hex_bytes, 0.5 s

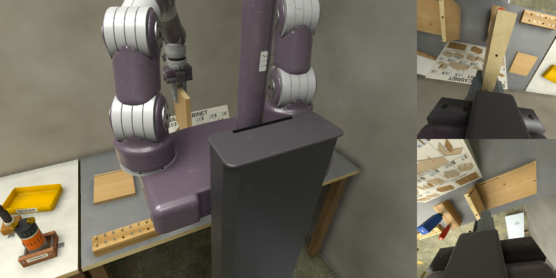R 158 536 947, 0 100 -1, 98 0 19, 0. L -115 432 894, 0 100 0, -93 0 -37, 22. Base. Camera 1659, -1 57 82, 100 2 0

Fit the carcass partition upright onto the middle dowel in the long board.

8007D27F97F67FF800FFF7F582D804807802800FFF749661800
